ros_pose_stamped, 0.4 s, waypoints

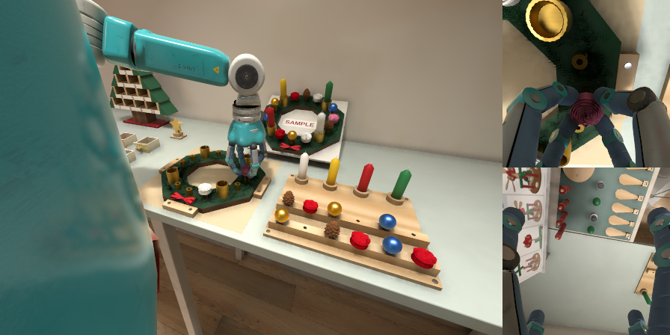R 521 -255 407, 0 0 -100, 0 100 0, 126, tips 0 -73 123, 72 0 123, 0 72 123, -72 0 123. L 361 451 43, 0 1 -100, 99 -16 0, 24, tips 0 18 123, 19 0 122, 0 -19 123, -19 0 123. Base. Head 57 31. Camera 126 75 313, 47 72 -51, 83 -55 0
right_pose: {position: {x: 0.5205, y: -0.2553, z: 0.4066}, orientation: {x: 0.000, y: -1.000, z: 0.000, w: 0.000}}
right_gripper: {position: 0.1261}
right_thumb: {thumb_x: 0.0000, thumb_y: -0.0726, thumb_z: 0.1232}
right_index: {index_x: 0.0724, index_y: 0.0000, index_z: 0.1233}
right_middle: {middle_x: 0.0000, middle_y: 0.0724, middle_z: 0.1233}
right_ring: {ring_x: -0.0724, ring_y: 0.0000, ring_z: 0.1233}
left_pose: {position: {x: 0.3609, y: 0.4509, z: 0.0431}, orientation: {x: -0.761, y: -0.649, z: -0.001, w: 0.003}}
left_gripper: {position: 0.0239}
left_thumb: {thumb_x: 0.0000, thumb_y: 0.0182, thumb_z: 0.1230}
left_index: {index_x: 0.0187, index_y: 0.0000, index_z: 0.1225}
left_middle: {middle_x: 0.0000, middle_y: -0.0191, middle_z: 0.1230}
left_ring: {ring_x: -0.0188, ring_y: 0.0000, ring_z: 0.1233}
base: {forward: 0.0000, left: 0.0000, turn_left: 0.000}
head: {pan: 0.988, tilt: 0.540}

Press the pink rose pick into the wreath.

right_pose: {position: {x: 0.5206, y: -0.2552, z: 0.4068}, orientation: {x: 0.000, y: -1.000, z: 0.000, w: 0.000}}
right_thumb: {thumb_x: 0.0000, thumb_y: -0.0725, thumb_z: 0.1232}
right_index: {index_x: 0.0723, index_y: 0.0000, index_z: 0.1233}
right_middle: {middle_x: 0.0000, middle_y: 0.0723, middle_z: 0.1233}
left_pose: {position: {x: 0.3609, y: 0.4509, z: 0.0391}, orientation: {x: -0.761, y: -0.649, z: -0.001, w: 0.003}}
left_gripper: {position: 0.0085}
left_thumb: {thumb_x: 0.0000, thumb_y: 0.0091, thumb_z: 0.1185}
left_index: {index_x: 0.0080, index_y: 0.0000, index_z: 0.1172}
left_middle: {middle_x: 0.0000, middle_y: -0.0068, middle_z: 0.1177}
left_ring: {ring_x: -0.0061, ring_y: 0.0000, ring_z: 0.1178}
head: {pan: 0.975, tilt: 0.540}
